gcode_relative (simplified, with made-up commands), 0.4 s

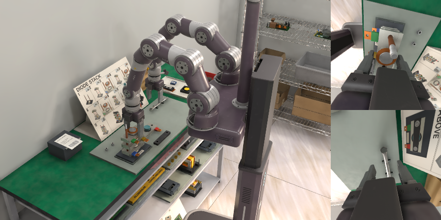R 475 -256 77, 0 0 -100, 98 -19 0, 63. L 411 126 133, -1 0 -100, 98 -18 -1, 66. Base. Camera -354 1568 1324, 32 -77 -55, -92 -39 0

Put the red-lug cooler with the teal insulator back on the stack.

T2 G91 G1 X-0.1 Y0.2 Z6.0
